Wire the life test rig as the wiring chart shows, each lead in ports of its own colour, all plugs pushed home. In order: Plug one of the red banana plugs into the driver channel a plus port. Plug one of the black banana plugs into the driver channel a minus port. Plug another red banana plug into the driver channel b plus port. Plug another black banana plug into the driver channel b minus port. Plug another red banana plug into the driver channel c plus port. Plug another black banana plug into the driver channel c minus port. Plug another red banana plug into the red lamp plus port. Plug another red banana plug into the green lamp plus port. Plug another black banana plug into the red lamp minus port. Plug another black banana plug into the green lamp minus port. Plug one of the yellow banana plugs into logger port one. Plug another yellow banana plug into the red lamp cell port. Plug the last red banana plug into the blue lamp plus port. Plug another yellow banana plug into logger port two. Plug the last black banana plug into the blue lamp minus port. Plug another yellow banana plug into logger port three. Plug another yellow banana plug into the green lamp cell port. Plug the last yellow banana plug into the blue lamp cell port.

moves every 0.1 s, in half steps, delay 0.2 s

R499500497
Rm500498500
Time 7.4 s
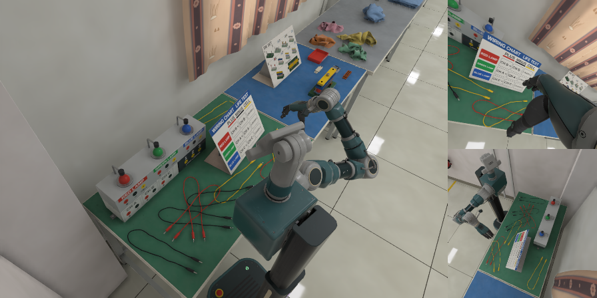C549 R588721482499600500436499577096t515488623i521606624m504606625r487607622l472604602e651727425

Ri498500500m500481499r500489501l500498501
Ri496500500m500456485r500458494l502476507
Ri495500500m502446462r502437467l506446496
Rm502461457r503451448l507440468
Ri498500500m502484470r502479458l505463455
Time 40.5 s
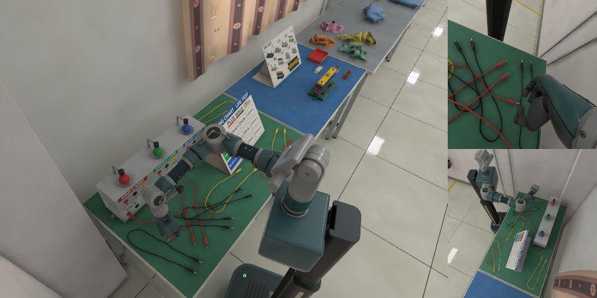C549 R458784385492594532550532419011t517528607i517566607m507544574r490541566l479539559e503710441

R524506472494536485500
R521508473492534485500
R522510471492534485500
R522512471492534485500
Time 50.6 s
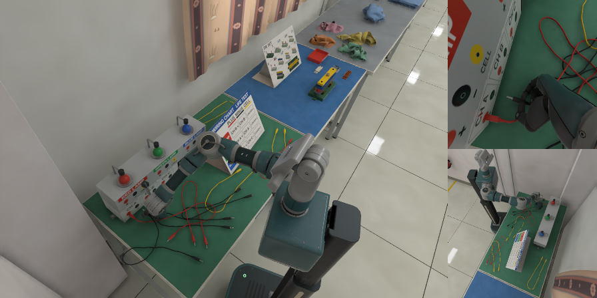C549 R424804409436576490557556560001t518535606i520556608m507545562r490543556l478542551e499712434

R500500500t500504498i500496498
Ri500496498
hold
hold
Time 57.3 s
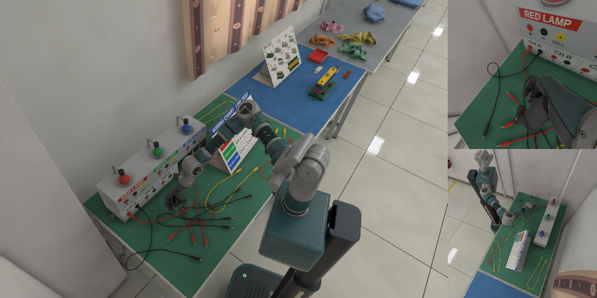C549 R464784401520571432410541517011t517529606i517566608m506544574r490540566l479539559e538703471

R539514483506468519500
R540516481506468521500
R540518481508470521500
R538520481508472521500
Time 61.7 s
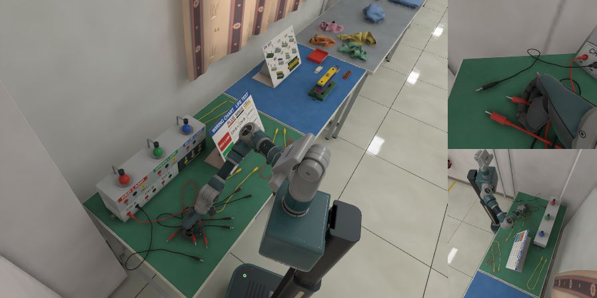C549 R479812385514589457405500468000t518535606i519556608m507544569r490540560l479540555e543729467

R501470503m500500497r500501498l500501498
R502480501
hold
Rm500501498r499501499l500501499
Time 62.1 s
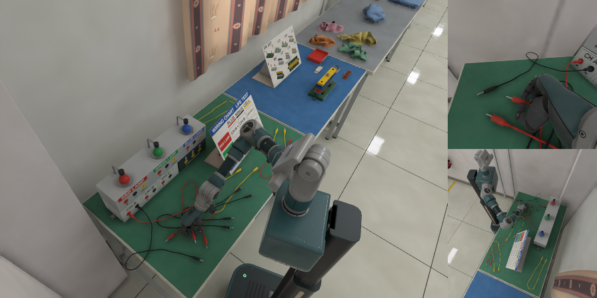C549 R479807386514589457405500468000t518535606i519556608m507544565r490541558l478541552e544726469

hold
R501496498500502500500
R497482501499508496500r500502499
R491466508499514489500e499476508
R476456524498516480500e480450508
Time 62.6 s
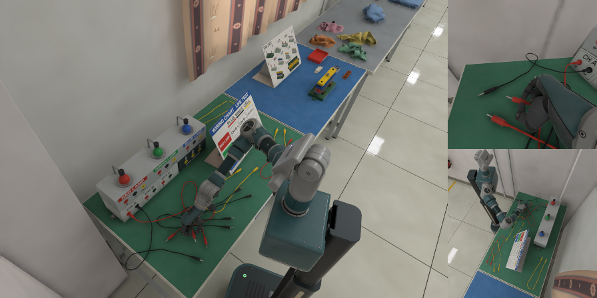C549 R478805386514589456404501471000t518535606i519556608m507545563r490542556l478542551e545726469

R460454538497518472500
R452460543497522470500
R455472540497526472500
R464482534497530476500
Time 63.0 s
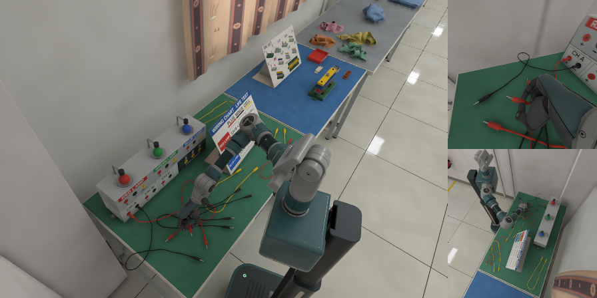C549 R473797392522585453403514482000t518535606i519556608m507545563r490543556l478542551e540715470

R467488531496532480500
R470492528497532482500
R470496526499534485500
R474496521498536487500
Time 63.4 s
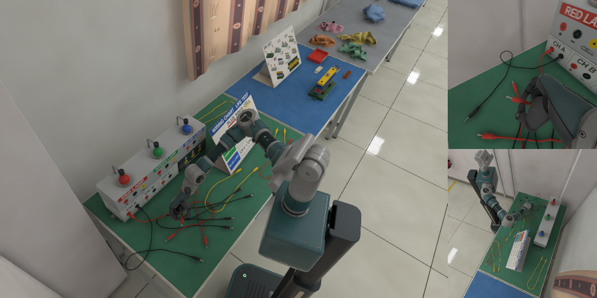C549 R464793400524579444405532505000t518535606i519556608m507545563r490543556l478542551e538713470

R477498520498536487500
R479500519497538489500
R480500517497538489500e494494498
R481502515497538491500e494496498
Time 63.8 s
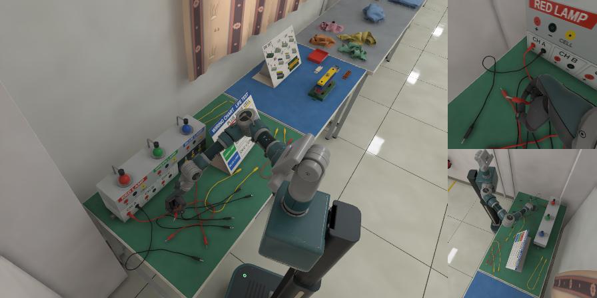C549 R458792405515576437413540528000t518535606i519556608m507545563r490543556l478542551e537712470

R481500515497536491500
R483502513496536492500
R484502512496538492500
R484504510498538493500
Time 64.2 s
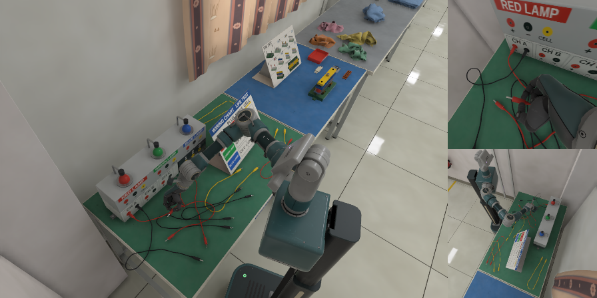C549 R454792408504574433425546547000t518535606i519556608m507545563r490543556l478542551e536712469

R484504510498538493500
R485504508497538495500
R485504508497538497500
R487504508497538497500
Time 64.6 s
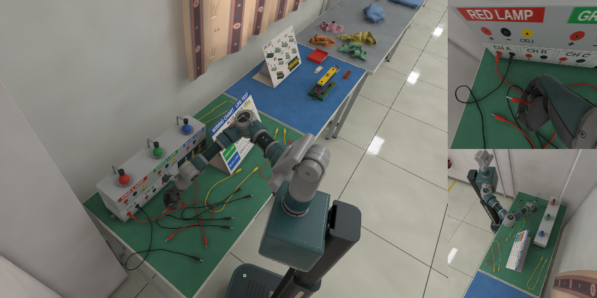C549 R450793411489573432442551564000t518535606i519556608m507545563r490543556l478542551e535714468

R487504508497540495500
R487506506497540495500
R485506506497538497500e485510489
R487508506499538497500e485510489
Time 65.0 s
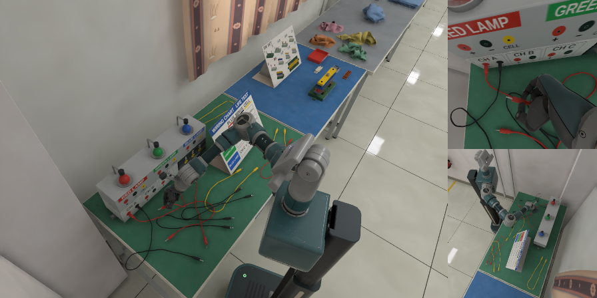C549 R446795413470572437466554577000t518535606i519556608m507545563r490543556l478542551e534718467

R487506506499538497500e485510489
R488508505499540497500
R485508506499540497500
R486510504499538497500
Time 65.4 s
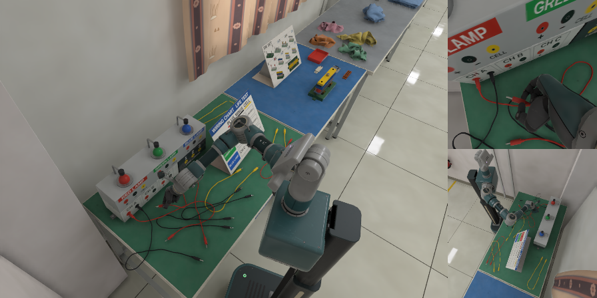C549 R443796415457571445486555582000t518535606i519556608m507545563r490543556l478542551e530720464

R486508504499538497500
R486508504499540497500
R486510504501540498500
R485512506501538498500
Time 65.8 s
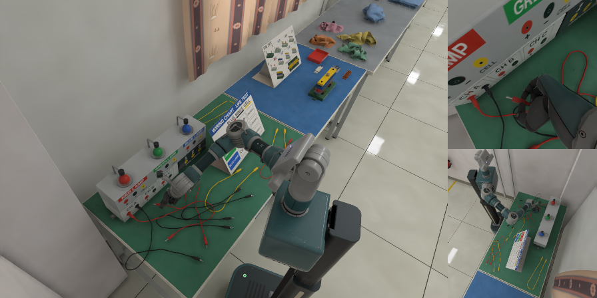C549 R439798417444572458510556582000t518535606i519556608m507545563r490543556l478542551e526723460

R486512504501538498500
R484512505501538498500
R481514506501538498500
R483514507498534499500
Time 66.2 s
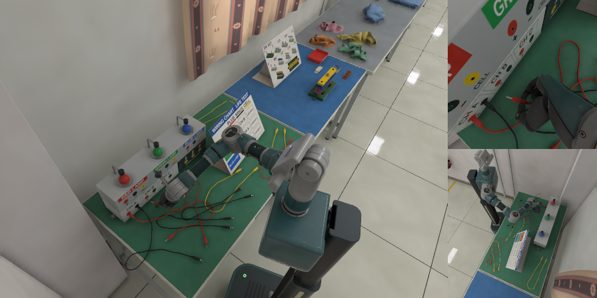C549 R436800419436572475533556576000t518535606i519556608m507545563r490543556l478542551e521727455

R485512506498528499500
R489508507500520500500
R490504505500514500500
R495502503
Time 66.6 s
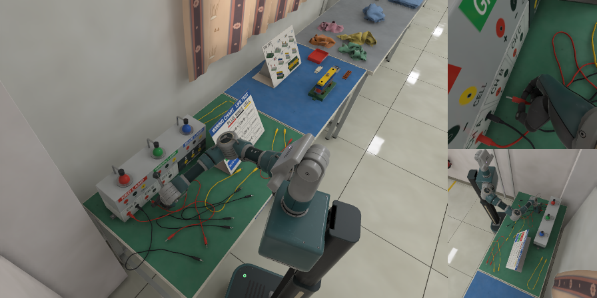C549 R432803422432573490551556565000t518535606i519556608m507545563r490543556l478542551e517730450

hold
hold
hold
hold
R496500501500502500500
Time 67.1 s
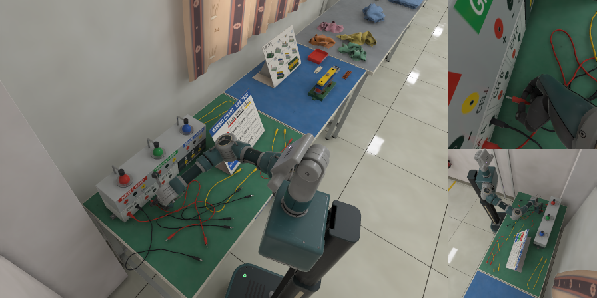C549 R431804422432573492553556564000t518535606i519556608m507545563r490543556l478542551e516730449

R490500505498502499500
R490500505498502499500
R492500504
R494500500
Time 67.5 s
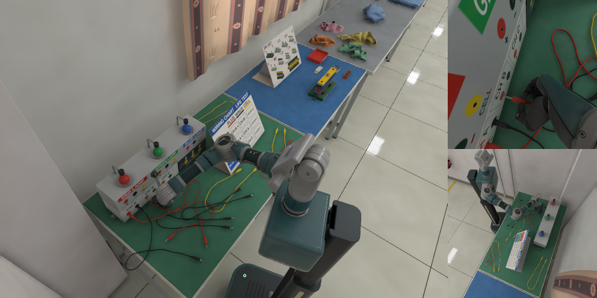C549 R430804424432573492554557563000t518535606i519556608m507545563r490543556l478542551e515730449

R494498500
R495498503
R494498504
R495498503
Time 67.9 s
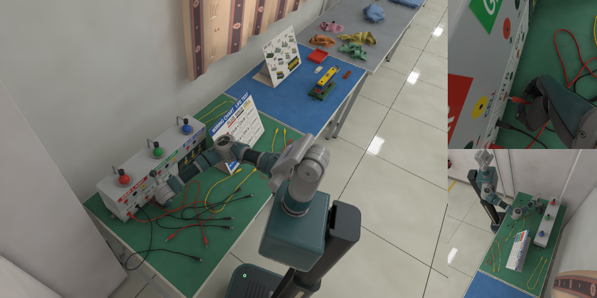C549 R428804425432573493554557562000t518535606i519556608m507545563r490543556l478542551e515730448

R496498501
hold
hold
R500498500
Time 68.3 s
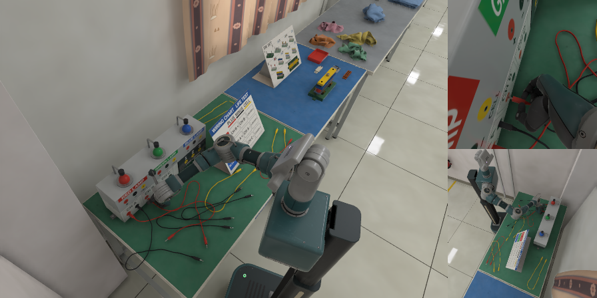C549 R427804425432573492554557562000t517535606i519556608m507545563r490543556l478542551e514730448

hold
R498498499t502512494i503488493
R494498504t503519489i504482488m500500501
R489500509t503520487i504481486
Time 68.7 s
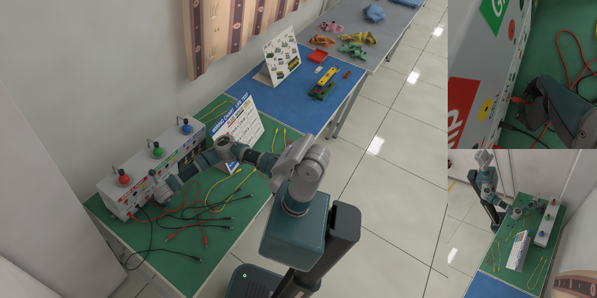C549 R427804425432573492554557562000t517535606i519556608m507545563r490543556l478542551e514730448

R486498512t504521487i505480486
R488496511t504521487m500500499
R487494513
R487494515
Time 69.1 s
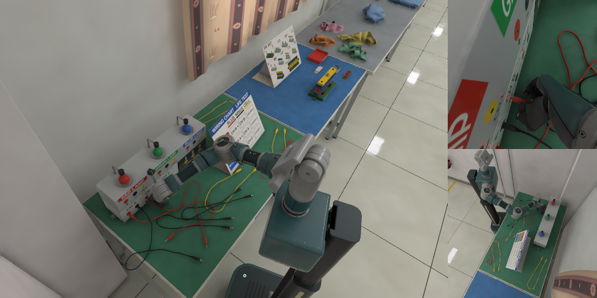C549 R426804426432573492554557562000t516536605i519556608m507545563r490543556l478542551e514730447

R484494516
R484494518
R487494513
hold
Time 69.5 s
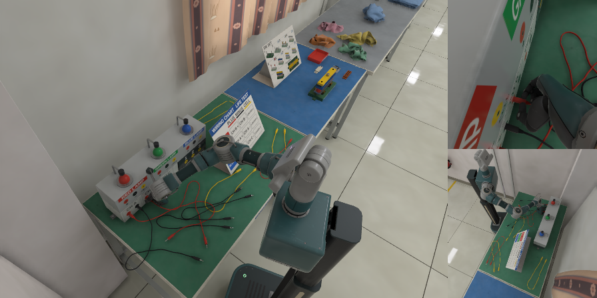C549 R424804427432573492554557562000t516536605i519556608m507545562r490543556l478542551e513730446

hold
R495496503t504519489i504481487m500500501r500500501
R501498496t503509496i502491494m500499505r500499502l501499503
R502500494t503498500i500503499m500498508r500499505l501497505
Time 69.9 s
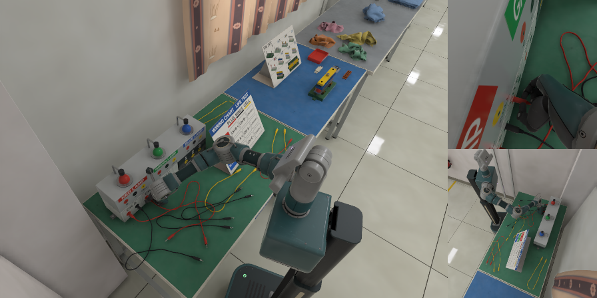C549 R424804427432573493554557562000t515536605i519556608m507545563r490543556l478542551e513730446

R505496497t502498501i500504500m500500506r500498505l500498504
R517480499t502493501i499510500m500500504
R533462502499500497500t501492501i499509500m499500505r500500502l500500502
R558448508494500492500t500495500i499504500r500500502e533466548
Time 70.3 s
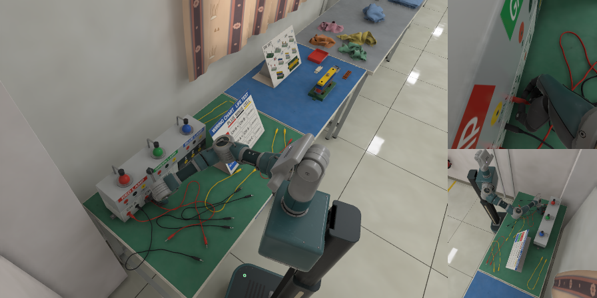C549 R426802428432573493554557562008t518531606i518564607m507544571r490541562l478539556e514729448

R582446514488498484500t500499500r500500502l501500502
R594452520485500476500r500500502l501500502
R596462523484502472500t500501500r500500502
R592472521483506469500l500500501
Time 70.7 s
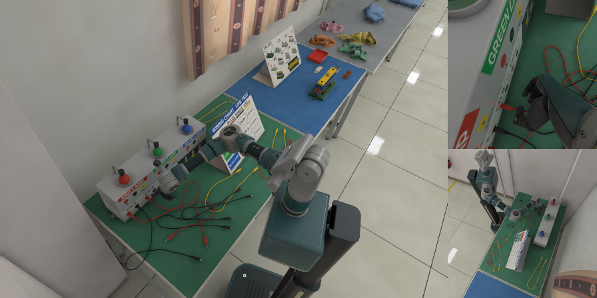C549 R443792431441580486561555557012t518528606i517566608m506543574r490541564l479539559e523722459

R589478518481508469500r500499501l500500501
R582482514479512468500r500499501
R578484513478514470500
R571488508480516472500
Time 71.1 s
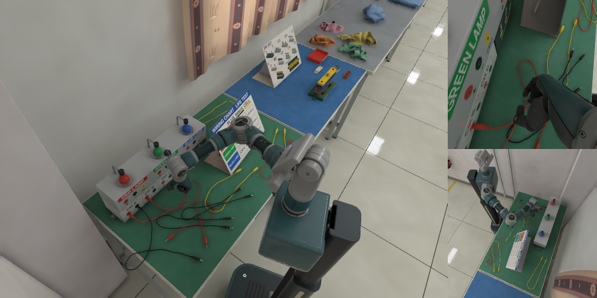C549 R461788435458588478576547545011t518528606i517566608m506543574r490540566l479539560e533719466

R567492507480518472500
R564494504481522475500
R560496503480524477500
R558498498481526479500
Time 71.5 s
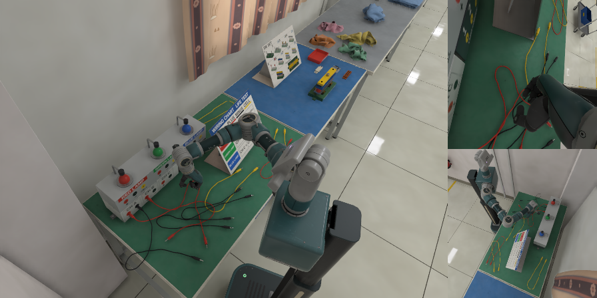C549 R474786436469591471587539530011t518528606i517566608m506543574r490540566l479539560e541718470

R551500498481526479500
R550502495483528482500
R546502494485530482500
R545500491486532485500
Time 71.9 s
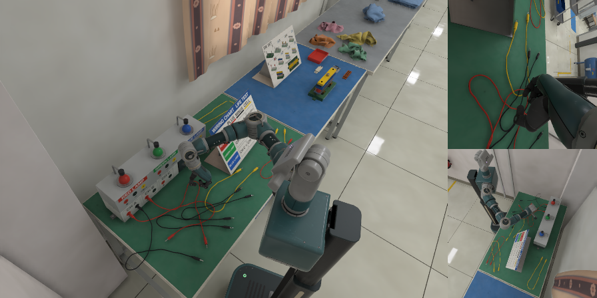C549 R485786436475590465595529507011t518528606i517566608m506543574r490540566l479539560e548719472

R543502491487532487500
R539504490489534488500
R535504488491532489500
R522502490494520492500
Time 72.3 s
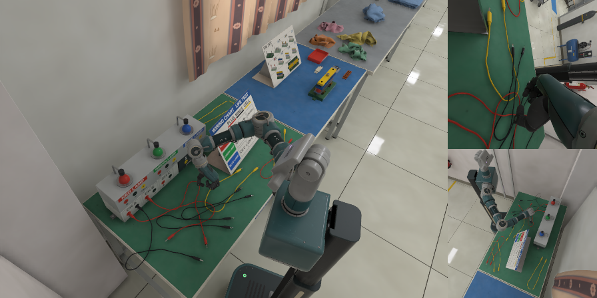C549 R494787434475589462596519482011t518529606i517566608m506543574r490540566l479539560e556719474

R508500494497508497500
hold
hold
R513502492499514496500
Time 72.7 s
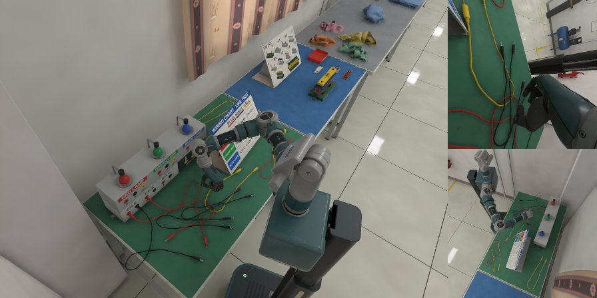C549 R496787433475589462595515473011t518528606i517566608m506543574r490540566l479539560e559719475

R527506488497528491500
R533508483497536489500
R529508482499536489500
R525506481502536488500
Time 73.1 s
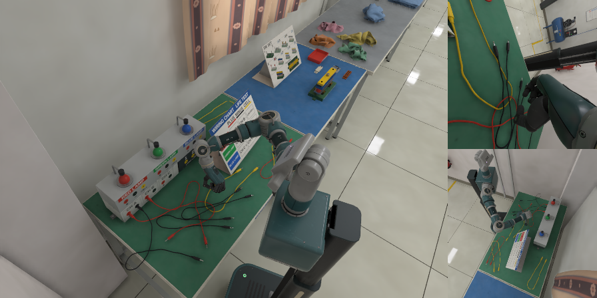C549 R501789431473590466589509455011t518528606i517566608m506543574r490540566l479539560e564719475

R523508480502534488500
R521508480502534486500
R521510480505534485500
R517510480507534483500e510492501
